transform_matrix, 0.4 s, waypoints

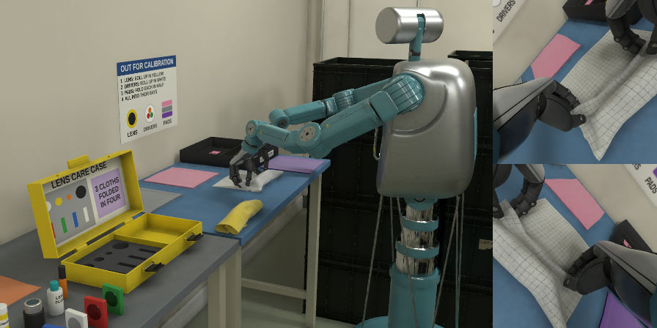R 626 -80 842, -20 -1 -98, 98 9 -20, 9, tips 17 35 125, 20 60 125, 4 58 125. L 626 93 842, -20 2 -98, -98 8 20, 10, tips 16 -34 124, 22 -60 125, 4 -59 125. Base. Camera -186 1959 1462, 38 -89 -26, -92 -40 1
right matrix: -0.087 0.976 -0.201 0.626 0.996 0.085 -0.015 -0.080 0.003 -0.201 -0.980 0.842; gripper: 0.009; thumb: 0.017 0.035 0.125; index: 0.020 0.060 0.125; middle: 0.004 0.058 0.125
left matrix: -0.086 -0.976 -0.202 0.626 -0.996 0.085 0.018 0.093 0.000 0.202 -0.979 0.842; gripper: 0.010; thumb: 0.016 -0.034 0.124; index: 0.022 -0.060 0.125; middle: 0.004 -0.059 0.125
base: 0.000 0.000 0.000

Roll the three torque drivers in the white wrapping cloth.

right matrix: -0.087 0.983 -0.163 0.639 0.996 0.086 -0.016 -0.080 -0.001 -0.164 -0.986 0.842; gripper: 0.018; thumb: 0.015 0.031 0.125; index: 0.021 0.062 0.126; middle: 0.004 0.063 0.126
left matrix: -0.088 -0.982 -0.166 0.639 -0.996 0.087 0.017 0.092 -0.002 0.167 -0.986 0.842; gripper: 0.018; thumb: 0.015 -0.031 0.124; index: 0.021 -0.064 0.125; middle: 0.004 -0.064 0.125
